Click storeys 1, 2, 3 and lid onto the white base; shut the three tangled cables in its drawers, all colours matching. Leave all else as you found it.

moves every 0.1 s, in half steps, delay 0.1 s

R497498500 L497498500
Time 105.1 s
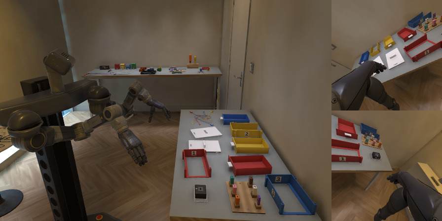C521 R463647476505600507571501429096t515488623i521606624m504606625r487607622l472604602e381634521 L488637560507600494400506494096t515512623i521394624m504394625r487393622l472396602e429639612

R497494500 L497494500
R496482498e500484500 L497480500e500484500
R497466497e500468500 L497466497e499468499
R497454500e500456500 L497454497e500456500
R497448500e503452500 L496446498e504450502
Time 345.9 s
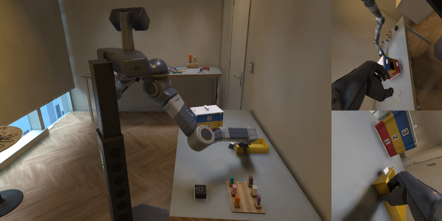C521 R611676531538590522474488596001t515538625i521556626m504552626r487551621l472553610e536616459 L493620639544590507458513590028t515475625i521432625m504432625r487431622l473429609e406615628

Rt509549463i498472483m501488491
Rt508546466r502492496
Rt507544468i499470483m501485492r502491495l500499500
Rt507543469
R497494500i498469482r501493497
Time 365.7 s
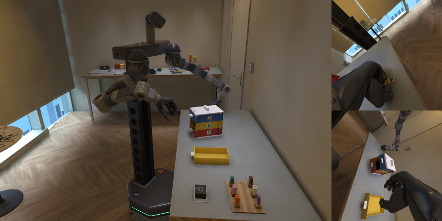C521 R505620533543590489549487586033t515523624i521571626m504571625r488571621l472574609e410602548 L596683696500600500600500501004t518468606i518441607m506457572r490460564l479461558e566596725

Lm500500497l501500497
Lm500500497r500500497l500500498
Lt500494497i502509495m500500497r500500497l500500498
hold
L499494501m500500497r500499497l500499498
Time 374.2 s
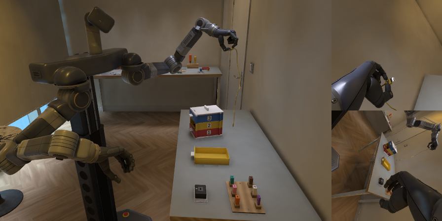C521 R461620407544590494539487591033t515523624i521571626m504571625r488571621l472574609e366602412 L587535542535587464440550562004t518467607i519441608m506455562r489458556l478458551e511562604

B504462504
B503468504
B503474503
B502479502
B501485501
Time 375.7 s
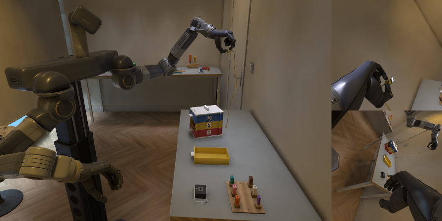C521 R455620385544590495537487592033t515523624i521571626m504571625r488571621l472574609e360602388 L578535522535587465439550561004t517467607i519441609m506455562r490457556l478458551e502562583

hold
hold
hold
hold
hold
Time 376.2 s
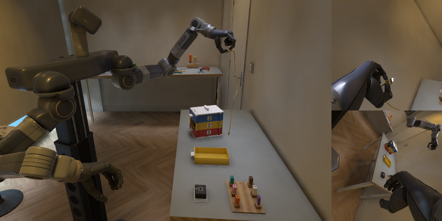C521 R455620385544590494537487592033t515523624i521571626m504571625r488571621l472574609e360602388 L578535522535587465439550561004t517467607i519441609m506455562r490457556l478458551e502562583

hold
hold
hold
hold
hold
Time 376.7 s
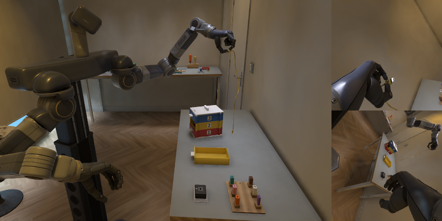C521 R455620385544590494537487592033t515523624i521571626m504571625r488571621l472574609e360602388 L578535522535587465439550561004t517467607i519441609m506455562r490457556l478458551e502562583

hold
hold
hold
hold
Lt500494497
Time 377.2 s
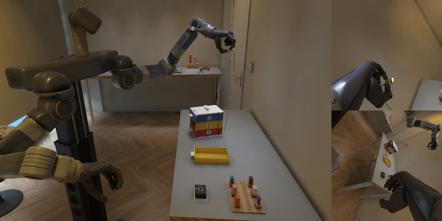C521 R455620385544590494537487592033t515523624i521571626m504571625r488571621l472574609e360602388 L578535522535587465439550561004t517467607i519441609m506455562r490457556l478458551e502562583

hold
hold
hold
hold
L475498496
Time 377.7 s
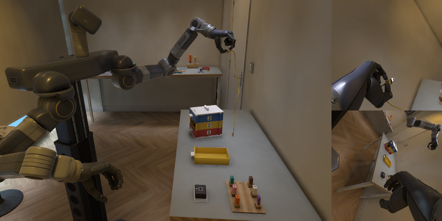C521 R455620385544590494537487592033t515523624i521571626m504571625r488571621l472574609e360602388 L578535522535587465439550561004t517467607i519442608m506455562r490457556l478458551e502562583

L449500493
L424502492
L404504488500502500500e468518533
L396508485e462516535
Re503504497 L394514483e463520531
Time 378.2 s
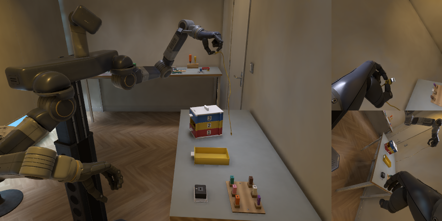C521 R455620385544590495537487592033t515523624i521571626m504571625r488571621l472574609e360602388 L563536520536586465439550561004t517467607i519442608m506455562r490457556l478458551e496565589

L400520484500502500500e467524526
Re500496500 L410520485e468520521
L432516489500502503500e478514515
L456510494e487510509
L477508499t501494496e493504504
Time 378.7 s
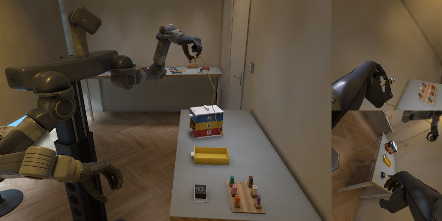C521 R455620385544590494537487592033t515523624i521571626m504571625r488571621l472574609e360602387 L537541516536586464439550562004t517467607i519442608m506455562r490457556l478458551e487570596

L492502500500502500500
hold
hold
hold
hold
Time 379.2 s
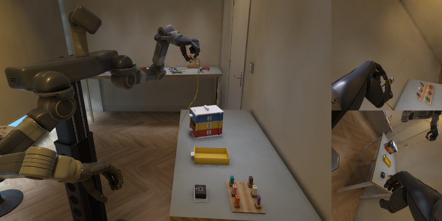C521 R455620385544590494537487592033t515523624i521571626m504571625r488571621l472574609e360602388 L536542515535586464440550562004t518467607i519442608m506455562r490457556l478458551e486571596

hold
L496496501
hold
hold
hold
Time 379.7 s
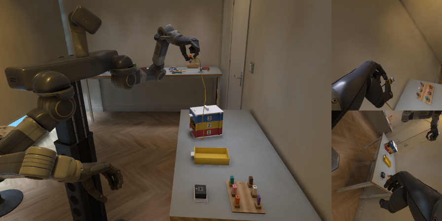C521 R455620385544590494537487592033t515523624i521571626m504571625r488571621l472574609e360602388 L535541515535586464440550562004t518467607i519442608m506455562r490457556l478458551e486571596

hold
hold
hold
hold
hold
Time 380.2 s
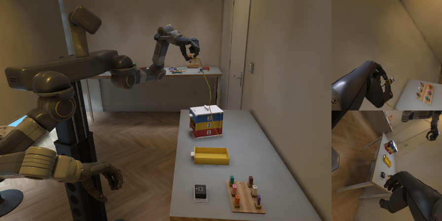C521 R455620385544590494537487592033t515523624i521571626m504571625r488571621l472574609e360602388 L535541515535586464440550562004t518467607i519442608m506455562r490457556l478458551e486571596

hold
hold
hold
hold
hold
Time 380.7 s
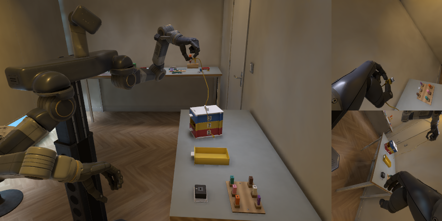C521 R455620385544590494537487592033t515523624i521571626m504571625r488571621l472574609e360602388 L535541515535586464440550562004t518467607i519442608m506455562r490457556l478458551e486571596

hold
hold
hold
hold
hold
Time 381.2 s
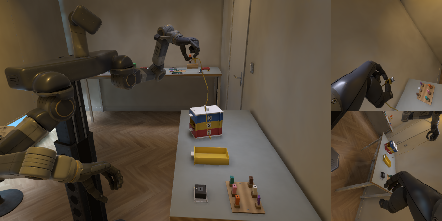C521 R455620385544590494537487592033t515523624i521571626m504571625r488571621l472574609e360602388 L535541515535586464440550562004t518467607i519442608m506455562r490457556l478458551e486571596

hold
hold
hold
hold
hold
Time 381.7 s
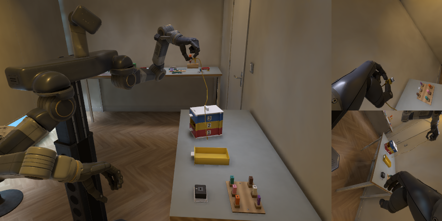C521 R455620385544590494537487592033t515523624i521571626m504571625r488571621l472574609e360602388 L535541515535586464440550562004t518467607i519442608m506455562r490457556l478458551e486571596

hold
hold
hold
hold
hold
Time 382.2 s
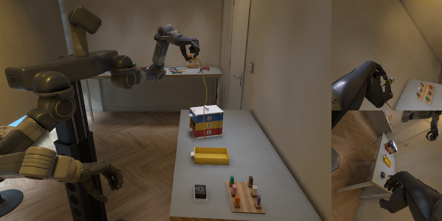C521 R455620385544590494537487592033t515523624i521571626m504571625r488571621l472574609e360602388 L535541515535586464440550562004t518467607i519442608m506455562r490457556l478458551e486571596

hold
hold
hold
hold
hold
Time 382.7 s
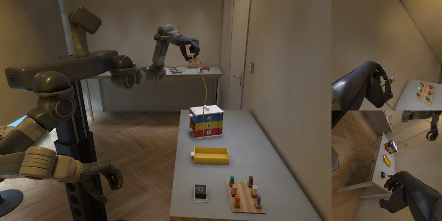C521 R455620385544590494537487592033t515523624i521571626m504571625r488571621l472574609e360602388 L535541515535586464440550562004t518467607i519442608m506455562r490457556l478458551e486571596

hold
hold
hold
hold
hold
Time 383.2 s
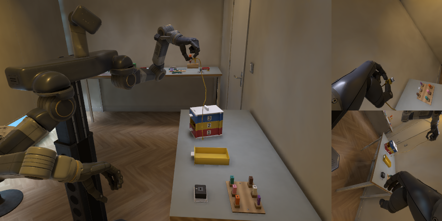C521 R455620385544590494537487592033t515523624i521571626m504571625r488571621l472574609e360602388 L535541515535586464440550562004t518467607i519442608m506455562r490457556l478458551e486571596

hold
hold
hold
Lt500493495i501508496
hold
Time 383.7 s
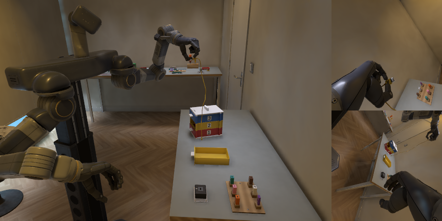C521 R455620385544590494537487592033t515523624i521571626m504571625r488571621l472574609e360602388 L535541515535586464440550562004t518467607i519442608m506455562r490457556l478458551e486571596

hold
hold
hold
hold
hold
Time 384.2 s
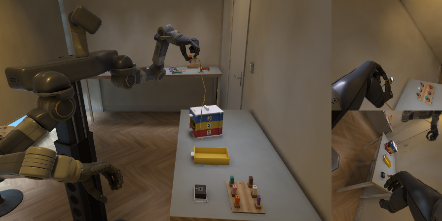C521 R455620385544590494537487592033t515523624i521571626m504571625r488571621l472574609e360602388 L535541515535586464440550562004t518467607i518441609m506455562r490457556l478458551e486571596

hold
hold
hold
hold
hold
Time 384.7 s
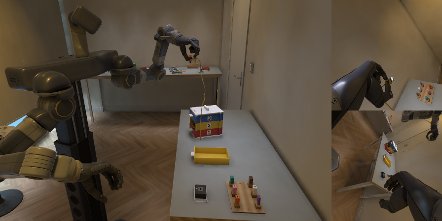C521 R455620385544590494537487592033t515523624i521571626m504571625r488571621l472574609e360602388 L535541515535586464440550562004t518467607i518441609m506455562r490457556l478458551e486571596

hold
hold
hold
hold
hold
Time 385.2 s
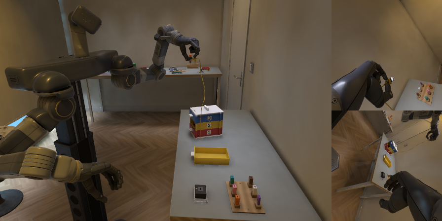C521 R455620385544590494537487592033t515523624i521571626m504571625r488571621l472574609e360602388 L535541515535586464440550562004t518467607i518441609m506455562r490457556l478458551e486571596

L495518491
L492538480
L490550474
L488554473e494534497
L488558476e489540500
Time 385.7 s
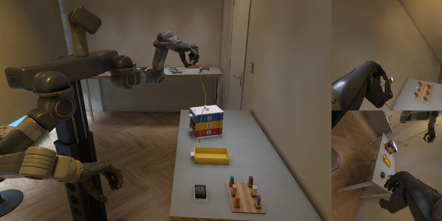C521 R455620385544590495537487592033t515523624i521571626m504571625r488571621l472574609e360602388 L534550511535586464440550562004t518467607i518441609m506455562r490457556l478458551e486576596

L488560484e485546498
L489562497e476556498
L498562507e472560496
L523552519501502501500e478554494
L551542532e486540488
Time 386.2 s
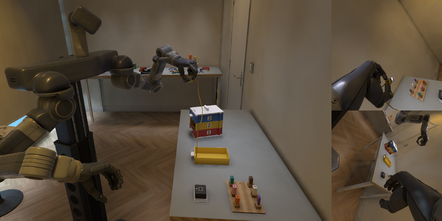C521 R455620385544590495537487592033t515523624i521571626m504571625r488571621l472574609e360602388 L533567509535586464440550562004t518467607i518441609m506455562r490457556l478458551e480590595

L565538538501502501500e492532488
L569538539503504503500e500524489
L568536538e505518487
L565536538503502500500e506514489
L562542538503506500500e508514488
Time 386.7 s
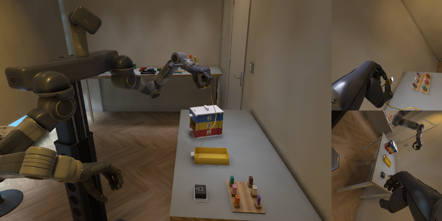C521 R455620385544590495537487592033t515523624i521571626m504571625r488571621l472574609e360602388 L550577518532588464441548565004t518467607i518441609m506455562r490457556l478458551e479599592

L561546536504508502500
L559552538504510502500
L558554536504512502500
L557554535503512500500
L551556532503514500500
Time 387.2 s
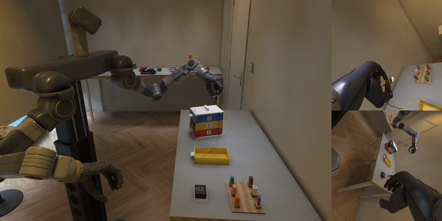C521 R455620385544590494537487592033t515523624i521571626m504571625r488571621l472574609e360602388 L567591528527589464446545571004t518467607i518441609m506455562r490457556l478458551e483602587

L533558524506518503500
L512558513508522503500e519492491
L485556498511526503500
L459550486514530503500
L444548478514534503500
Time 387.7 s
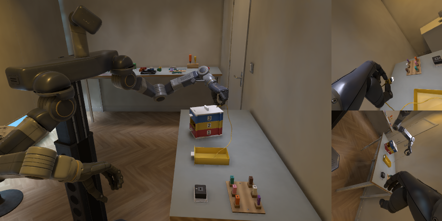C521 R455620386544590494537487592033t515523624i521571626m504571625r488571621l472574609e360602388 L573610532516593466462538585004t518467607i518441609m506455562r490457556l478458551e488602584

L439548475513534505500
L439550478514534506500
L441552487514532503500e492508500
L439558496513532502500e484512504
L439560505511532500500
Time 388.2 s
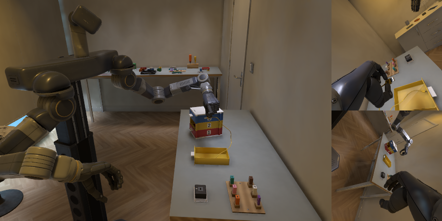C521 R455620385544590495537487592033t515523624i521571626m504571625r488571621l472574609e360602388 L556624527503597476491525596004t518467607i518441609m506455562r490457556l478458551e486605583

L439562508513532499500
L440562512513532499500
L440562512511534500500
L441560513511532500500e479512503
L446556518511530498500
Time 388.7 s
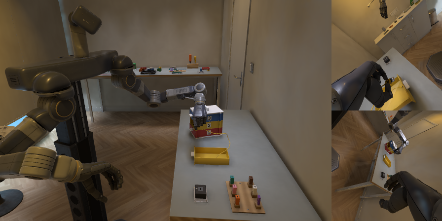C521 R455620385544590494537487592033t515523624i521571626m504571625r488571621l472574609e360602388 L541640530498599485519515597004t518467607i518441609m506455562r490457556l478458551e480611582

L447552522511528498500t500494497i502509495
L451548529511526498500
L456542535510524496500
L458538540509522495500
L459538541509522495500e467502512
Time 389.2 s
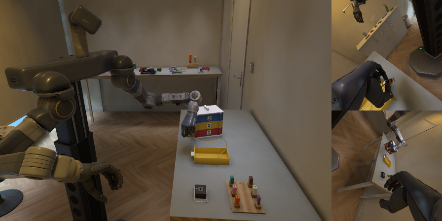C521 R455620385544590495537487592033t515523624i521571626m504571625r488571621l472574609e360602388 L526656538500600497546503589004t518467607i519442609m506455562r490457556l478458551e472614584

L459538541510522496500e468498513
L459536541510520496500e467502512
L466530534507516496500e471504507
L475522523506512497500e480502505
L487512512504508499500
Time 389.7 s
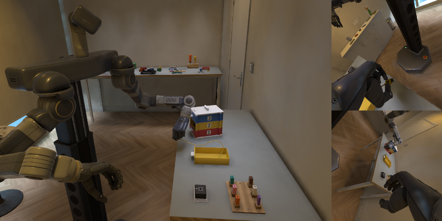C521 R455620385544590495537487592033t515523624i521571626m504571625r488571621l472574609e360602388 L517665548504600504560495580004t518468607i519442609m506455562r490457556l478458551e462615587

hold
L499498501500500500500
hold
hold
hold
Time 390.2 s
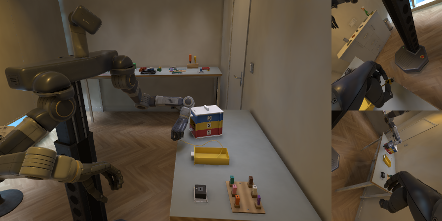C521 R455620385544590494537487592033t515523624i521571626m504571625r488571621l472574609e360602388 L515667550505600505563493577004t518468607i519442609m506455562r490457556l478458551e461615587

hold
hold
hold
hold
L512484492501498499500
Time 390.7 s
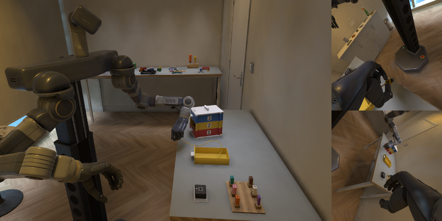C521 R455620385544590495537487592033t515523624i521571626m504571625r488571621l472574609e360602388 L515667550505600505563493577004t518468607i519442609m506455562r490457556l478458551e461615587

L528468480501496499500
L542452469503494497500
L552442462504490496500e562462505
L555436460504490496500e569448510
L558434460503490497500e569452498
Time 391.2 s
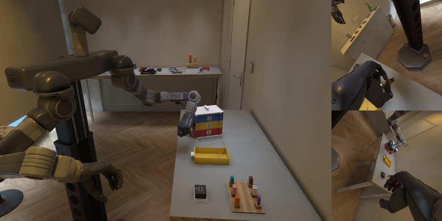C521 R455620385544590494537487592033t515523624i521571626m504571625r488571621l472574609e360602388 L526655542506599509558489581004t518468607i519442609m506455562r490457556l478458551e471611587

L558434460503490497500e568462485
L557436458504490496500e566462480
L555436457504492496500e565460475
L555436457504492496500e563458471
L554440452500488497500e558460468
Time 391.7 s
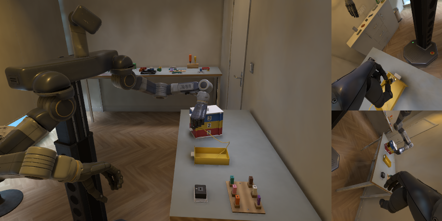C521 R455620385544590494537487592033t515523624i521571626m504571625r488571621l472574609e360602388 L543637530508599514550484585004t518468607i519442609m506455562r490457556l478458551e491598584

L551442447496484498500
L547444439493484501500
L545448437494484503500
L546450435493482501500
L546448435493482501500e540462452
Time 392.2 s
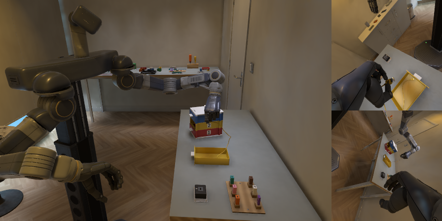C521 R455620385544590494537487592033t515523624i521571626m504571625r488571621l472574609e359602388 L556623516505599511539488591004t518468607i519442609m506455562r490457556l478458551e506589572

L545448437493484501500e539458450
L542450439493482501500e533462450
L534464460493476501500
L522482488494472500500
L499512528500470500500
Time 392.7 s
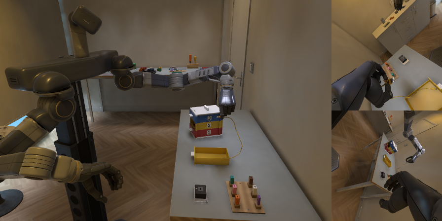C521 R455620385544590495537487592033t515523624i521571626m504571625r488571621l472574609e359602388 L568610499501600506521494598004t518468607i519442609m506455562r490457556l478458551e515579560

L478536564503470500500e460550557
L465550577504470499500e447558566
L461554572504472499500e441552563
L460556557506470500500e442548552
L456556541506466503500e442548540
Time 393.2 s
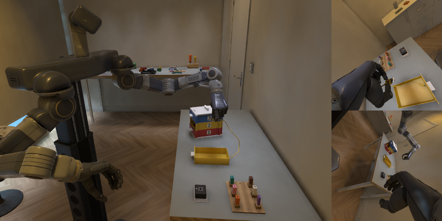C521 R455620386544590494537487592033t515523624i521571626m504571625r488571621l472574609e359602388 L563620514500600508492492599004t518468607i519442609m506455562r490457556l478458551e503591574

L451558529506466503500e441548533
L448560524506464503500e438546527
L448560524506464503500
L448562524507466504500
L447562522508466503500
